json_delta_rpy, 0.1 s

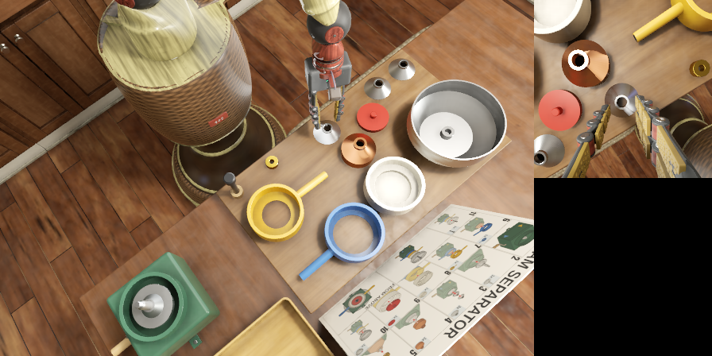R 402 209 84, 15 -8 -99, -40 -92 1, 40. Camera 764 -96 939, -34 10 -94, 54 83 -11

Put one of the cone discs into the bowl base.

{"arm": {"position": {"x": 2.0, "y": 0.4, "z": -5.3}}}
